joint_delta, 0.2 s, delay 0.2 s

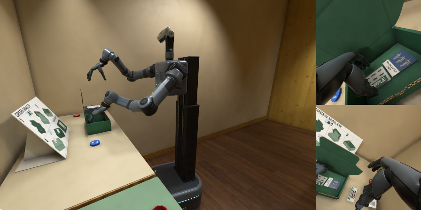R joints 52 58 -25 118 56 -98 51, 591 -203 353, 0 0 -100, 100 -1 0, 96, tips 17 -13 122, 29 106 123, 6 107 125, -18 107 121. L joints 44 22 -61 90 12 -83 79, 603 -7 49, 0 0 -100, -98 -18 0, 68, tips 17 -4 124, 27 -89 125, 6 -89 125, -16 -89 121. Torso joints 684. Base. Camera 493 1060 440, -30 -92 -25, -95 31 -1

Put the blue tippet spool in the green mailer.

R503499499499500498501500 L497553559655534381473499t500500500i500500500m500500500r500500500 T499 B500500500
